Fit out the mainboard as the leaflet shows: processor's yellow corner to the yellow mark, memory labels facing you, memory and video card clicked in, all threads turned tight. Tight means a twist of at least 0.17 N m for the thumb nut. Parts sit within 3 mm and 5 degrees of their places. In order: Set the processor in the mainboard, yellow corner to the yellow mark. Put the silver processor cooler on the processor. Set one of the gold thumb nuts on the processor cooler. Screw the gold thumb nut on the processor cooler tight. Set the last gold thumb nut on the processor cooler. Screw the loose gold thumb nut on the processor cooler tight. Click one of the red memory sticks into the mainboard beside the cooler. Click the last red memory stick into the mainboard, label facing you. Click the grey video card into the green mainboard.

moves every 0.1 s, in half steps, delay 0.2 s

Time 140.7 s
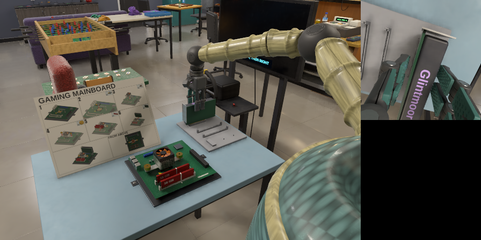C529 R520636529500600499448501586040e607548452

hold
hold
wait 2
R499480498
R497460495503500500500
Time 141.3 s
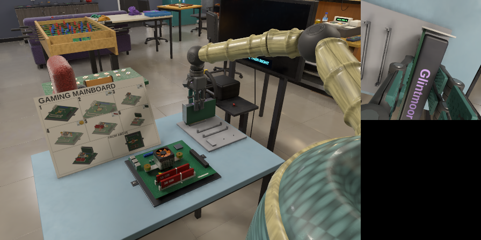C529 R520636529500600499448501586032e607548452

R490446475510500503500e531464485
R486444451517500507500
R480456441525500512500
R475470437529500514500
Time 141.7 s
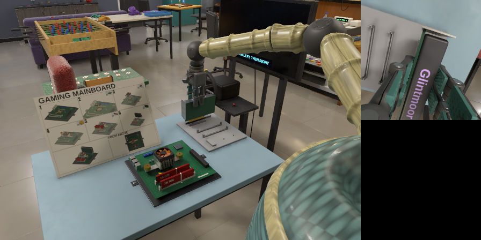C529 R518627524497600506449494586032e612541450

R471480437530500515500e546452475
R468482437530500515500e539458475
R463486430527500518500
R459488424525500519500
